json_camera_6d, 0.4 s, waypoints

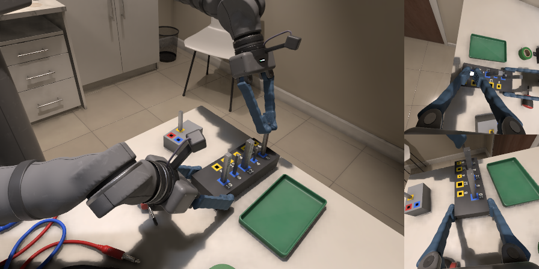R 15 107 562, 52 20 83, 66 52 -54, 80. L 141 -18 604, 25 96 16, -73 29 -62, 6. Camera 465, 7 -77 -64
{"right": {"position": [0.015, 0.107, 0.562], "rotation": [0.539, -0.831, -0.140, 0.661, 0.520, -0.542], "gripper": 0.080}, "left": {"position": [0.141, -0.018, 0.604], "rotation": [0.642, -0.036, -0.766, -0.726, 0.291, -0.623], "gripper": 0.006}}

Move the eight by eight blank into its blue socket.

{"right": {"position": [0.014, 0.107, 0.562], "rotation": [0.531, -0.835, -0.145, 0.657, 0.513, -0.552], "gripper": 0.070}, "left": {"position": [0.140, -0.009, 0.596], "rotation": [0.628, 0.082, -0.774, -0.737, 0.379, -0.559], "gripper": 0.000}}
